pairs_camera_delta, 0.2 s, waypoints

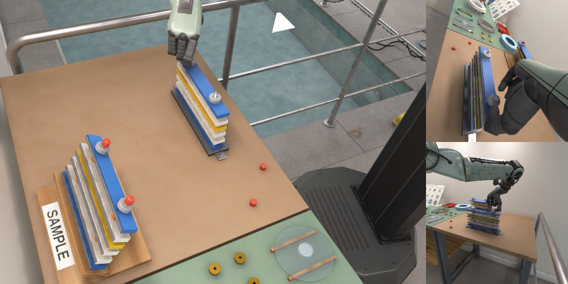R -63 -216 1053, -9 66 74, -10 73 -67, 24, tips 23 26 128, 22 86 131, 8 52 90, -14 49 80. Base. Camera 812, 9 -65 -75

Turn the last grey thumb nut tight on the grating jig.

position x=-2 y=+6 z=+8 rotation rx=+1.3 ry=-1.4 rz=-2.0 grip=+1 thumb thumb_x=+0 thumb_y=+0 thumb_z=+0 index index_x=+0 index_y=+0 index_z=+0 middle middle_x=+0 middle_y=+0 middle_z=+0 ring ring_x=+0 ring_y=+0 ring_z=+0 | base forward=+0 left=+0 turn_left=+0.0
